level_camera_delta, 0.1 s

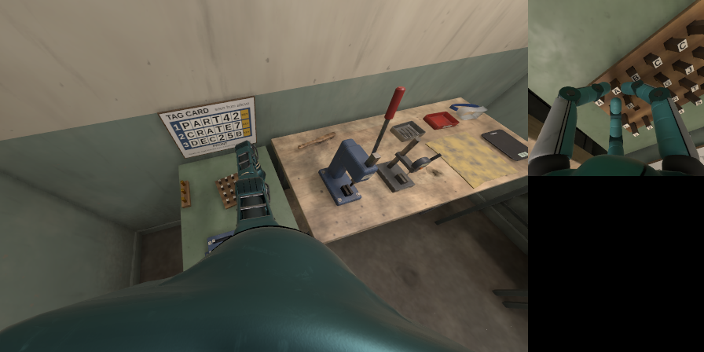R -50 791 436, -10 100 -1, -76 -7 65, 20, tips 0 -19 152, 16 9 152, -16 9 152. Base. Camera 844, 0 84 54, 100 0 0

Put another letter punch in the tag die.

R500506500500500500496t500503500i498498500m503499500
